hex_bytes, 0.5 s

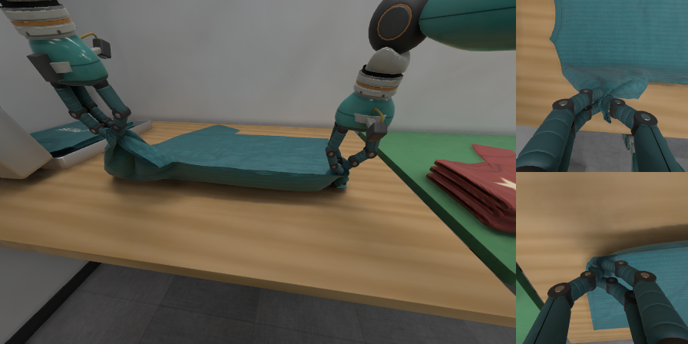R 181 181 344, -1 98 20, -99 -4 15, 0, tips 0 -6 145, 12 7 147, -12 -6 143. L -277 105 345, -1 96 28, 99 5 -14, 0, tips 0 8 146, 12 -4 148, -12 -5 147. Base. Head 8 30. Camera 272, 0 50 87, 100 0 0

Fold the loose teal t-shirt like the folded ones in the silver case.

7708037F38338797FDFF3800800800800800800800800800A137ED7C57D17F97E6FFF800800800800800800800800800800800800800800
